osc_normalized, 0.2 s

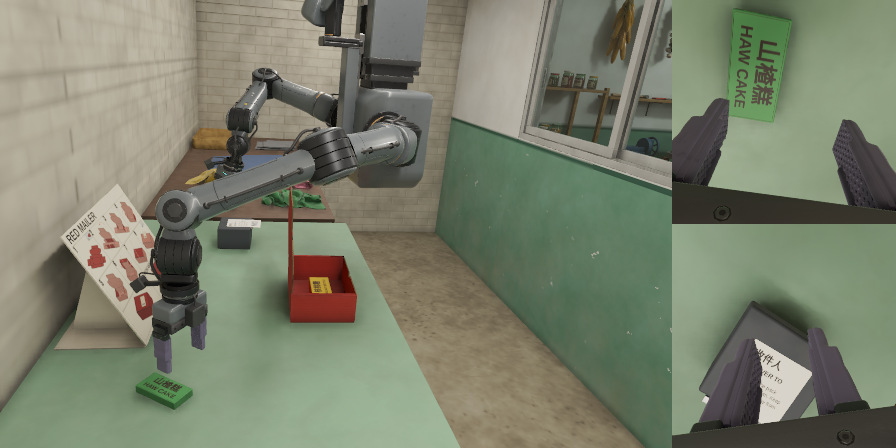R 444 -241 152, 26 -3 -97, 57 -80 18, 37. L 556 516 82, 1 0 -100, -67 -74 0, 80. Base. Camera 514 1359 643, -27 -91 -32, -96 26 7

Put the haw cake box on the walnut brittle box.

[0.000, 0.000, 0.000, 0.000, 0.000, 0.000, 0.21, 0.000, 0.000, 0.000, 0.000, 0.000, 0.000, -0.71, 0.253, -0.030, 0.000]
